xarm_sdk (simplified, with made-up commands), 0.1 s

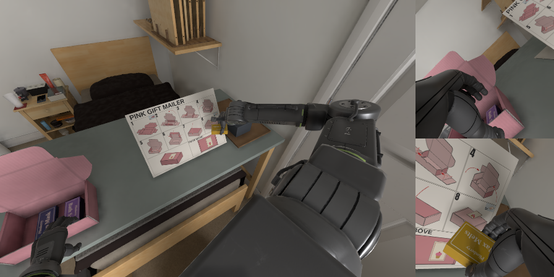R 473 -463 955, 15 7 -99, 76 -64 7, 45, tips 13 7 105, 18 65 105, 4 65 105, -11 64 102, -23 62 91. L 442 148 947, 45 -12 -88, -85 23 -47, 55, tips 13 -6 105, 18 -73 105, 4 -73 105, -10 -74 102, -23 -75 92. Base. Head -42 46. Camera 112 -55 1445, 51 -46 -72, -67 -74 0
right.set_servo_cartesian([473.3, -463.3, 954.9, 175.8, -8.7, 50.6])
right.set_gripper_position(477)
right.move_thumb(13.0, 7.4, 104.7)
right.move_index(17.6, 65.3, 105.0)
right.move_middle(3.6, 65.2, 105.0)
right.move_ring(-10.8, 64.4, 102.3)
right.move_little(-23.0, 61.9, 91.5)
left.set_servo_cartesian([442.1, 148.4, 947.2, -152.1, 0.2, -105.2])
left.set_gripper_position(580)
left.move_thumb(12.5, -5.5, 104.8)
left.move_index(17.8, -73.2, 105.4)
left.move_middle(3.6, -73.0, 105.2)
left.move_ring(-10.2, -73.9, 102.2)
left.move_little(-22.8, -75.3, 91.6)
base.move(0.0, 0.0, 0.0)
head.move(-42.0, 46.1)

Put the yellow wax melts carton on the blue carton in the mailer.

right.set_servo_cartesian([482.2, -393.6, 959.7, 173.6, -10.2, 63.0])
right.set_gripper_position(319)
right.move_thumb(12.1, 19.6, 103.7)
right.move_index(17.6, 58.9, 104.3)
right.move_middle(3.7, 62.7, 104.4)
right.move_ring(-10.8, 61.2, 101.6)
right.move_little(-23.0, 61.8, 91.4)
left.set_servo_cartesian([442.3, 148.5, 946.9, -152.1, 0.3, -105.2])
left.set_gripper_position(578)
left.move_index(17.7, -73.1, 105.4)
left.move_middle(3.5, -73.5, 105.2)
left.move_ring(-10.2, -74.1, 102.2)
left.move_little(-22.9, -75.7, 91.5)
base.move(0.1, 0.1, 0.0)
head.move(-42.1, 46.0)
